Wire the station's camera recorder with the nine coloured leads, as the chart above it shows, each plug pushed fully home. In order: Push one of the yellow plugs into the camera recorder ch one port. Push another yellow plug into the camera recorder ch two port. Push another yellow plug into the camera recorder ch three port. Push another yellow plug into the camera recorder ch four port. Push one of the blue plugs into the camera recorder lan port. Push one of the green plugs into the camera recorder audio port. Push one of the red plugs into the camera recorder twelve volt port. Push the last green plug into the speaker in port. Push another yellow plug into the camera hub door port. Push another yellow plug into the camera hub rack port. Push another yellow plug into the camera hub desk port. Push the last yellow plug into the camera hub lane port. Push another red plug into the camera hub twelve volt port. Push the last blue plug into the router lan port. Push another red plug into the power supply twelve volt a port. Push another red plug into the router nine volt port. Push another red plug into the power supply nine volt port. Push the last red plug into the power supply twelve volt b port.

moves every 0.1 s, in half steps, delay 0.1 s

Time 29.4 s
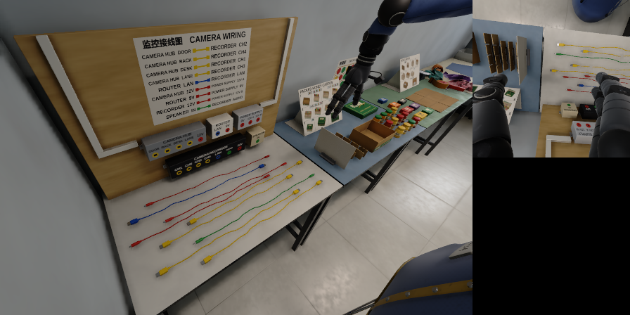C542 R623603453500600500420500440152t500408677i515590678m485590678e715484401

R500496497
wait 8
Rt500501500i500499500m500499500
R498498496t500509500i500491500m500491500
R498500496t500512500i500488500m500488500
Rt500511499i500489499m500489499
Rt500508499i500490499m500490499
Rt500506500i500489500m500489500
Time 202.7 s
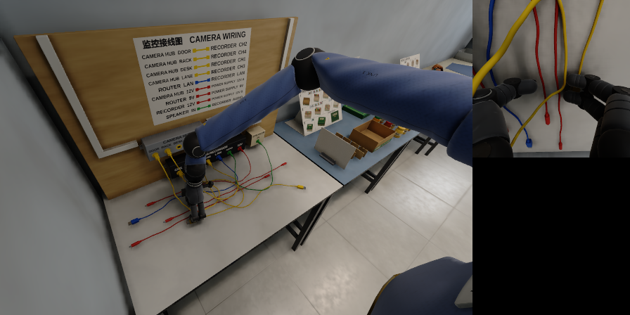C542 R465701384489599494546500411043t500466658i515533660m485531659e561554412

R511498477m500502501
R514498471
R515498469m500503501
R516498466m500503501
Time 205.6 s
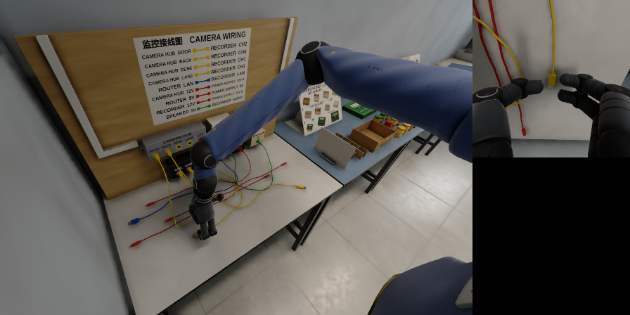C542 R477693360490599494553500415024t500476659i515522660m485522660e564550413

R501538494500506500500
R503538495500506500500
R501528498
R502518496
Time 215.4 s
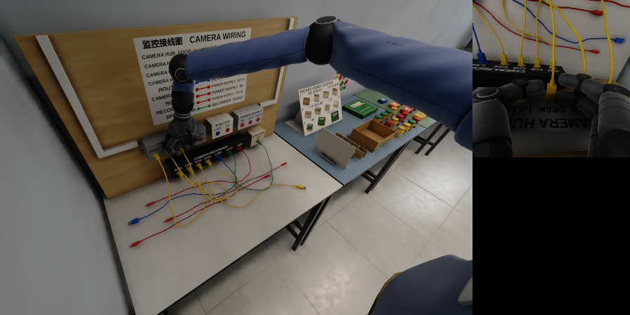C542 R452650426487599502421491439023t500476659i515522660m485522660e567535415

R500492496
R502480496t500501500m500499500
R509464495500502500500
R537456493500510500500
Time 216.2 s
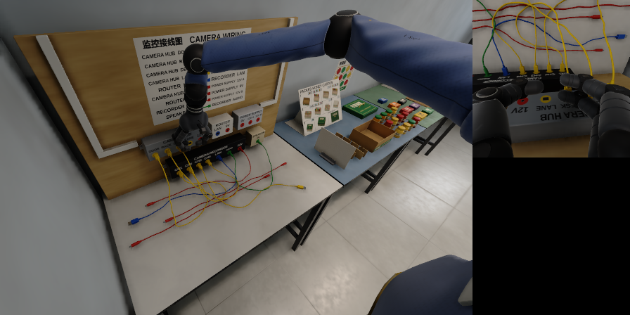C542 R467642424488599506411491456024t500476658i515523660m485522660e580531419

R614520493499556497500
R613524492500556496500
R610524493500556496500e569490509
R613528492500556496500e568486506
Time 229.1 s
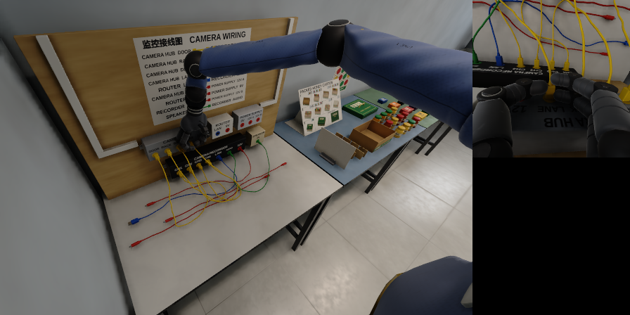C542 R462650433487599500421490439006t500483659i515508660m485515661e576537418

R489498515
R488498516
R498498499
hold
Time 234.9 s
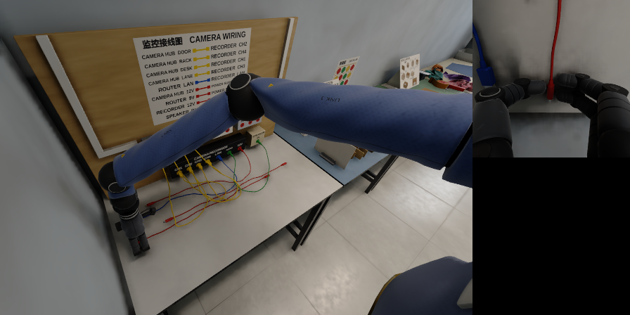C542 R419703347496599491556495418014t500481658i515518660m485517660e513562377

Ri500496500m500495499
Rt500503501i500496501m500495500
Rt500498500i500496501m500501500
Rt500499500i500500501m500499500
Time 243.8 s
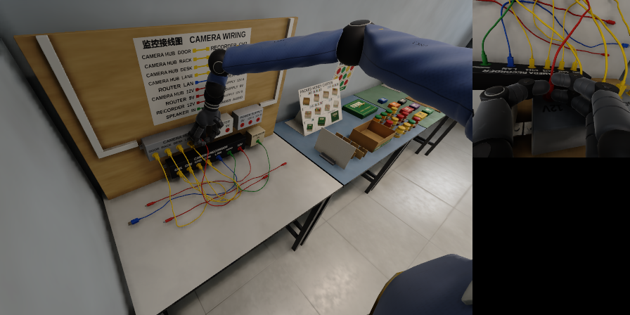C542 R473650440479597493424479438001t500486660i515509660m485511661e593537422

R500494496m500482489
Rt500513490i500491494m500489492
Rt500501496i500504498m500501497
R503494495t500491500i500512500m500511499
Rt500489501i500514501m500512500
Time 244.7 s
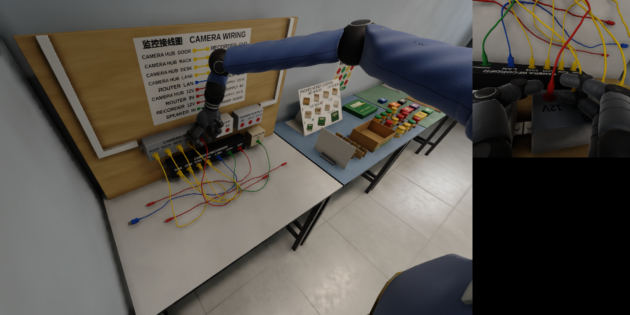C542 R473649440479597493424479438025t500475659i515523660m485523660e594536422

R505462494
R497446474501494498500
R479440450503486499500
R454450420504472497500e450468494
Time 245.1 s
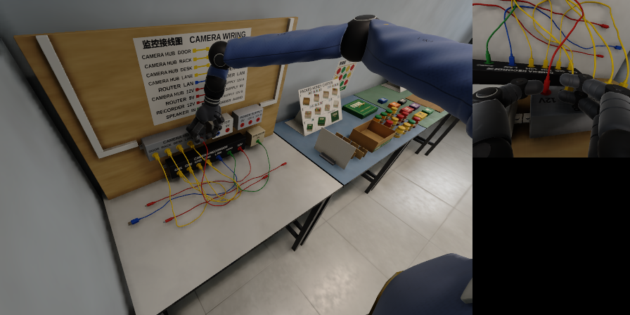C542 R474643439479597493425479437024t500476658i515523660m485523660e595533422

R435466400504462495500e422472487
R421484391506456496500e404480478
R420496393506456496500
R419504397506456496500
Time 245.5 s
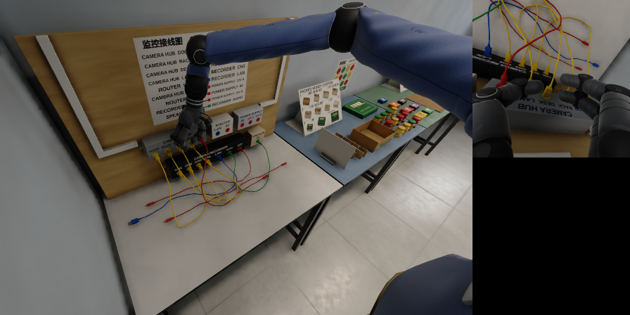C542 R460637417483598492446484417024t500476658i515523660m485523660e582527420

R419510401506456496500
R419528401507456499500e389506458
R417538405506456501500
R418548412508456502500
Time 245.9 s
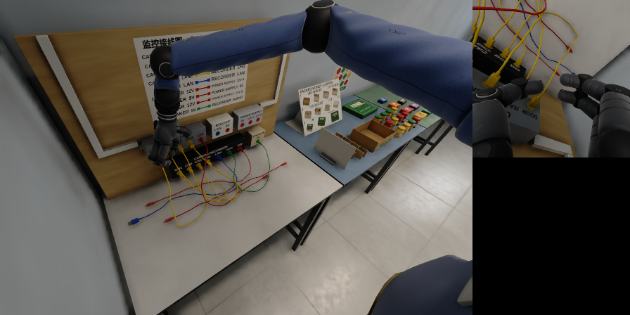C542 R442640397487599492475489404024t500476658i515523660m485523660e560526413

R420560417508456502500
R420568426508458502500
R425580433508458502500e403538434
R430592442507456503500e412546434
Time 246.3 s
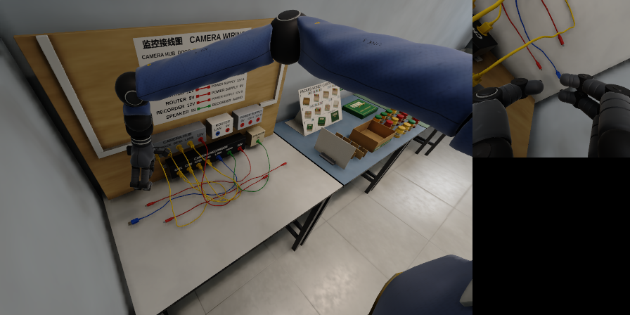C542 R425655381490599493507493400024t500476658i515523660m485523660e538532401

R437596455507456503500e421556433
R452604466506460505500e433562441
R460596477506464505500
R475582488506474505500
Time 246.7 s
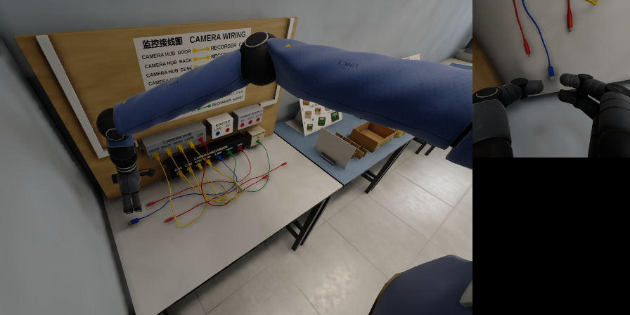C542 R413676372491599494537497407024t500476658i515523660m485523660e521541387

R487558494505484504500
R499530497
R502508501
hold
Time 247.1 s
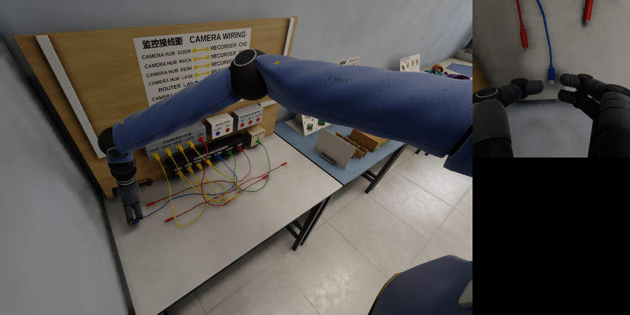C542 R410686371490599494547500412024t500476658i515523660m485523660e515549381

hold
hold
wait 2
R503498499
hold
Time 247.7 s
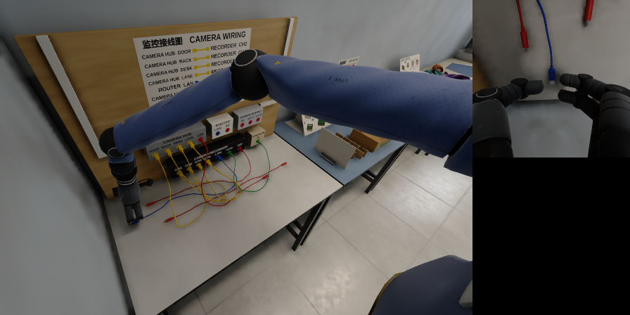C542 R410687372489599495546500411024t500476658i515523660m485523660e516549382

hold
hold
R500522496500492500500
R499546493500486500500
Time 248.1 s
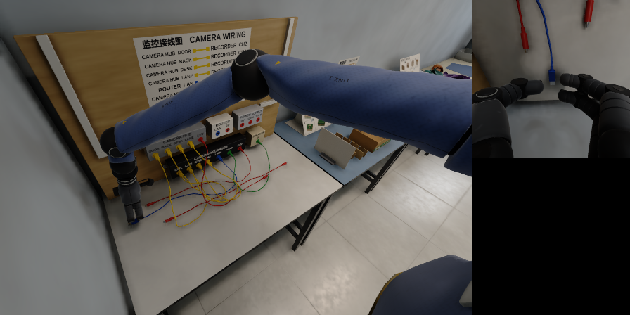C542 R410687372489599495546500411024t500476658i515523660m485523660e516549382

R499560493500486500500
R499554497500488500500
R502546496
R499528497
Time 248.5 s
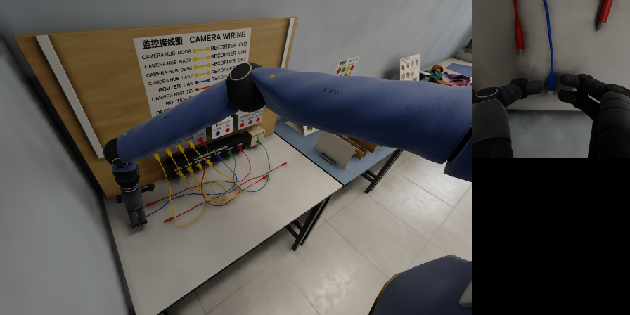C542 R410698371490599493554499416024t500476658i515523660m485523660e513557378

R501512498
hold
R501498498502500501500
hold
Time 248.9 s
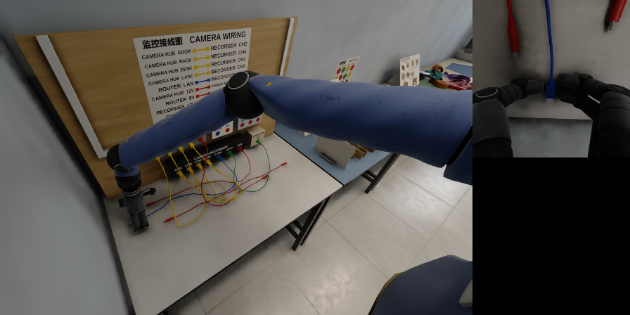C542 R410702371490599493555500417024t500476658i515523660m485523660e513560376

hold
Rt500504500i500496500m500496500
Rt500505500m500495500
Ri500496500m500495500
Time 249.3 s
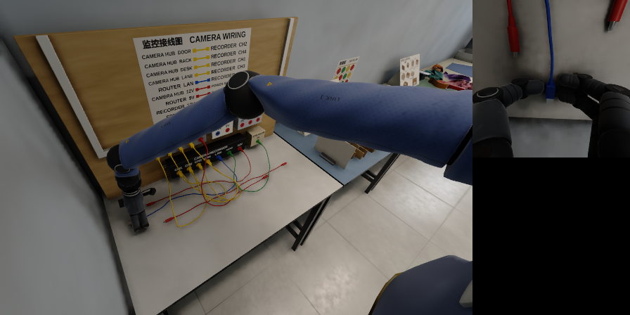C542 R410702371490599493555500417022t500477658i515522660m485522660e513560376

R501498498t500503500i500496500m500495500
Rt500503500i500496500m500495500
Rt500498500i500496500m500501500
Ri500496501m500501500
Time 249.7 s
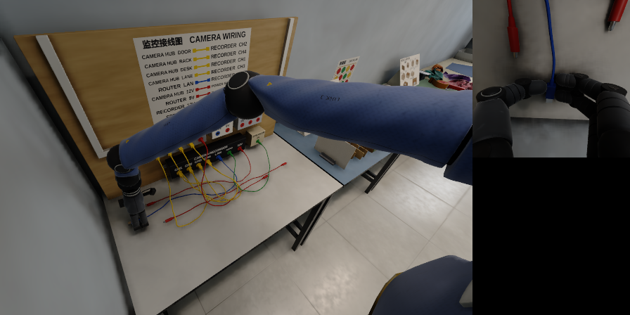C542 R410702371490599493555500417012t500482659i515516660m485516660e513560376

Ri500496501
Ri500495500
Ri500495500
Ri500495500
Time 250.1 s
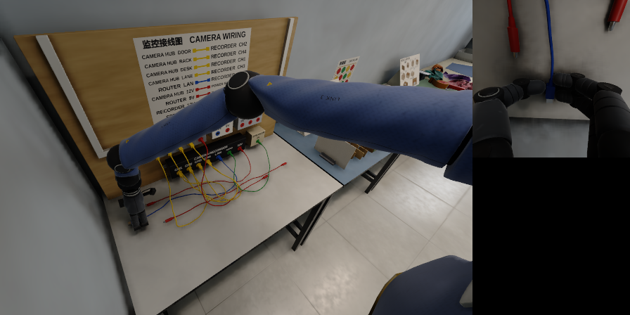C542 R410702371490599493555500417013t500479658i515511660m485517660e513560376

Rt500508497i500496498m500494498
Rt500515492i500491494m500488494
Rt500521488i500487491m500483491
Rt500519489i500486491
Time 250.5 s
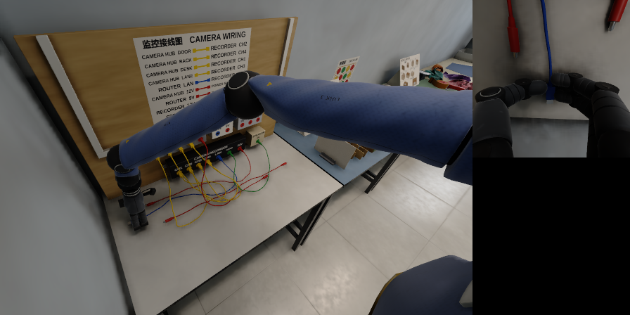C542 R410702371490599493555500417007t500482657i515508659m485516660e513560376

hold
R500488496m500484492
R500476496t500519489i500485492
R501452498
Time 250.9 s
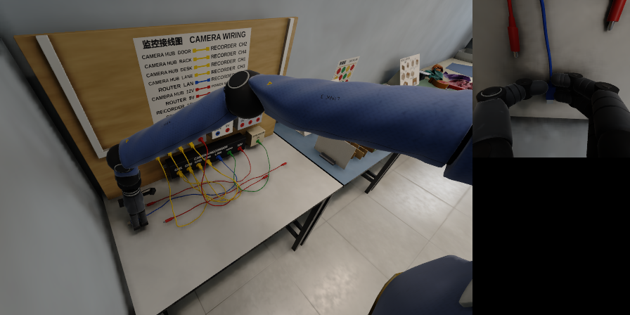C542 R410701371490599494555500417006t500483658i515508659m485515660e513560376

R501438498
R501452498t500519488i500484491m500482491
hold
hold
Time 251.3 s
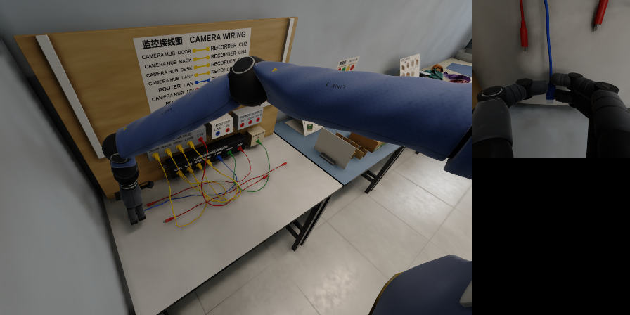C542 R410692371489599494555501417006t500484658i515508660m485516660e515553380

R499498497t500517490i500486492m500484492
R502494496
R507474495500506500500e500486504
R515450492500512500500e511472519
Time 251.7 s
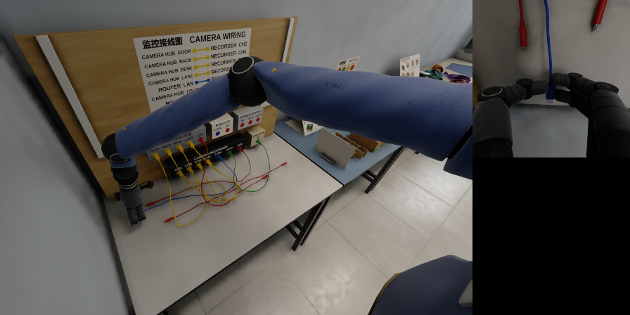C542 R410692371490599493555500416006t500483659i515508660m485515661e515553380

R534424490498522499500t500518489e532460540
R553410487498532499500t500520487i500484490m500482490e554452554
R569400495498538499500e567448563
R580402505497542496500e573452561
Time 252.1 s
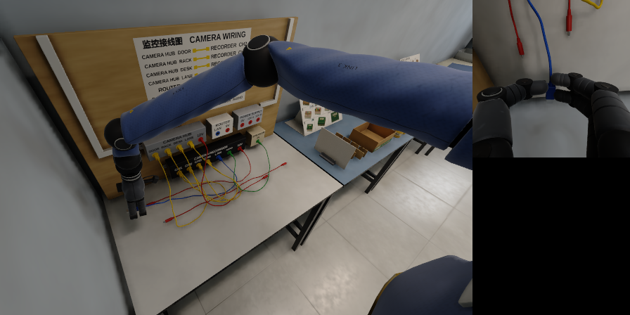C542 R417678370489599495542500409006t500483659i515508660m485515661e523543389

R590408521495542496500e585456563
R594416531495542496500
R596426546497542496500
R596438555497542496500
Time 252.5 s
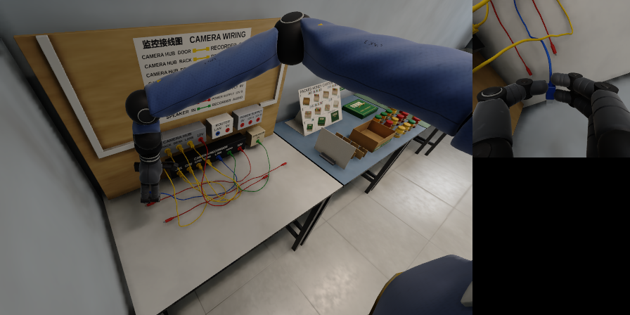C542 R437657375488599497509498400006t500483659i515508660m485515661e541533403

R597448566496542498500e602476547
R597456575495542497500e603480545
R592464582495542496500e603488540
R588470589497542496500e597492533
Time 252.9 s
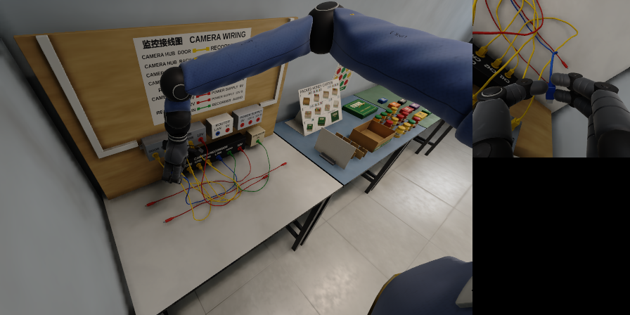C542 R457647390488599499478496402006t500483659i515508660m485515661e564527414

R587486591497542496500e595502528
R584486598498542499500e595500523
R581492601498542499500e591504519
R577496603498542499500e582508515
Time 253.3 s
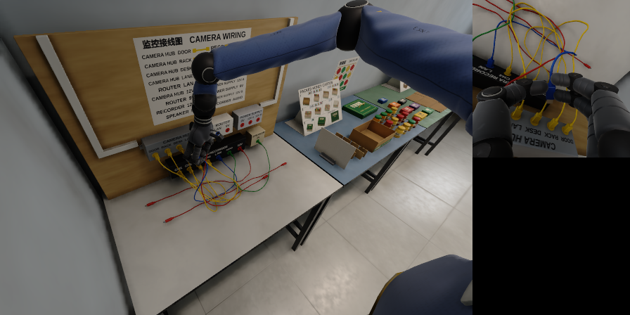C542 R473644407488599500453495412006t500483659i515508660m485515661e585526421

R572504603498542499500e574514511
R567508605498540499500e565514509
R560516602501534498500e550518506
R547514596501528498500e533516505
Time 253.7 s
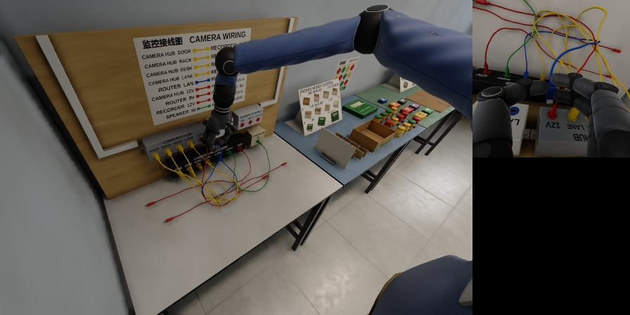C542 R489645429489599501429493430006t500483659i515508660m485515661e602528423

R533520575501516498500e514520502
R516516554502506501500e504514500
R503510526
hold
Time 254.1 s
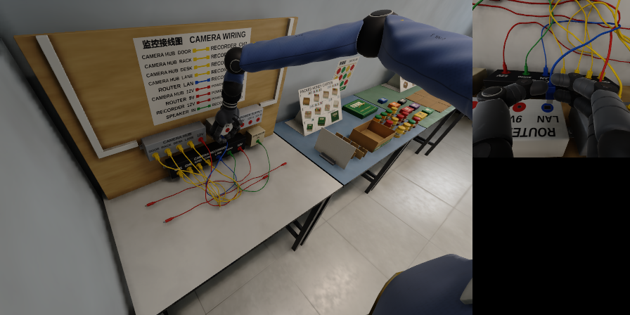C542 R496650448489599503420493440006t500483659i515508660m485515661e606530424

hold
hold
hold
hold
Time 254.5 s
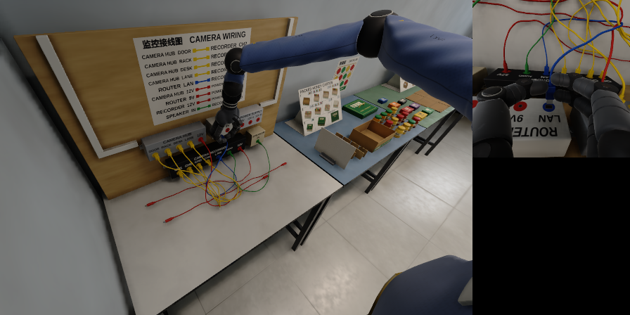C542 R496650448489599503420493440006t500483659i515508660m485515661e607530424

hold
hold
hold
hold
hold
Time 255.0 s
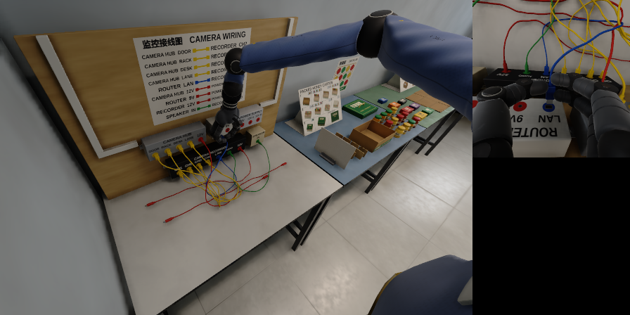C542 R496650448489599503420493440006t500483659i515508660m485515661e606530424

R498496499
R497496501499500497500
R495498502
R494498504
R495498506
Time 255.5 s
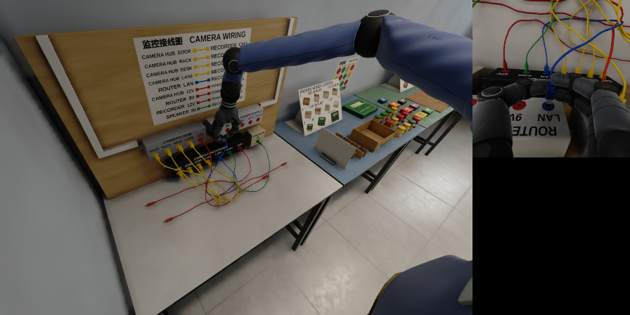C542 R495650449490599503420493440006t500483659i515508660m485515661e605530423

R495496506500500500500
R495496506
R494496508
R494496508
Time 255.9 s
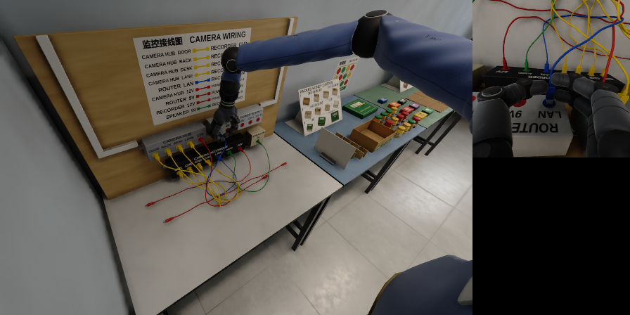C542 R494650451490599502420493440006t500483659i515508660m485515661e603530423

R492496507
R492496507
R491496509
R491496509
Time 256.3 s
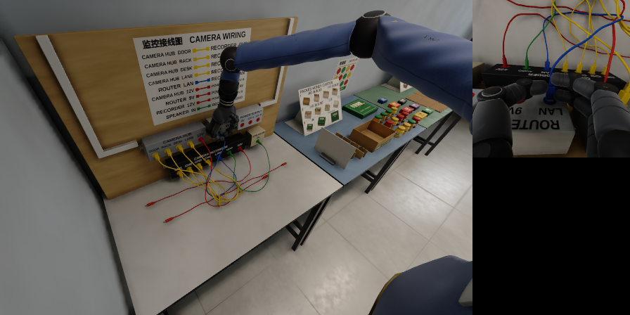C542 R493650452490599502420493440006t500483659i515508660m485515661e601531423

R490496511
R491496509
R491496509
R489496513
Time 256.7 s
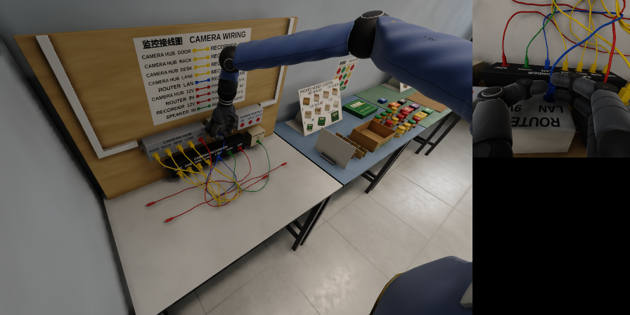C542 R492650453490599502420493440006t500483659i515508660m485515661e600531423

R489494515
R498498499500500500500
hold
R500498500
